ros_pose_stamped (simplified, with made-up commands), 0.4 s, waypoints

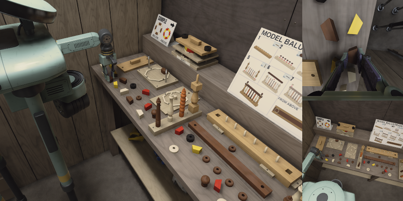R 515 321 28, -1 0 -100, -99 -11 1, 24. Base. Camera 113 -821 763, 41 68 -61, 86 -51 0
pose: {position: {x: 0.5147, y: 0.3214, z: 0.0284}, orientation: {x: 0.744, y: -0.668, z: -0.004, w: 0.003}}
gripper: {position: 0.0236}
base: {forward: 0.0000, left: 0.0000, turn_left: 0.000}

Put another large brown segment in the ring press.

pose: {position: {x: 0.5163, y: 0.3204, z: 0.0443}, orientation: {x: 0.741, y: -0.671, z: -0.004, w: 0.003}}
gripper: {position: 0.0000}
base: {forward: -0.0002, left: -0.0002, turn_left: 0.000}
